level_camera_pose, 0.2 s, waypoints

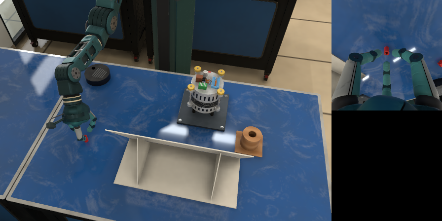R -314 926 645, 0 100 0, -15 0 99, 30, tips 0 -23 153, 20 12 153, -20 12 153. Base. Camera 981, -1 78 63, 100 1 0
R422732411500600500485500599030t500500500i500500500m500500500 B500500500

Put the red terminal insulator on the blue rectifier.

R422732411500600500487500599030t500500501
